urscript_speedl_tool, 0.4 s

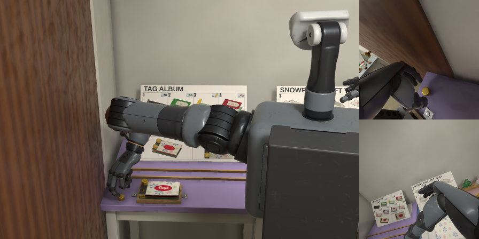R 496 574 1427, -80 50 33, 39 1 92, 96, tips 17 -13 122, 29 106 123, 6 107 125, -18 107 121. L -209 942 1485, 1 100 1, 62 -2 79, 40, tips 17 -19 124, 26 -75 125, 6 -75 125, -13 -40 67. Base. Camera 1787, 0 42 91, 100 1 0

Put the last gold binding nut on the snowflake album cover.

speedl(in_tool([0.000, 0.000, 0.000, 0.00, 0.00, 0.00]), a=5) # right
rq_move(0) # right
set_thumb([0.000, 0.000, 0.000]) # right
set_index([0.000, 0.000, 0.000]) # right
set_middle([0.000, 0.000, 0.000]) # right
set_ring([0.000, 0.000, 0.000]) # right
speedl(in_tool([0.010, -0.004, 0.041, 0.00, 0.00, 0.00]), a=5) # left
rq_move(158) # left
set_thumb([0.000, -0.001, 0.000]) # left
set_index([0.000, 0.005, -0.001]) # left
set_middle([0.000, 0.005, -0.001]) # left
set_ring([0.000, 0.000, 0.003]) # left
set_base([0.000, 0.000, 0.000])
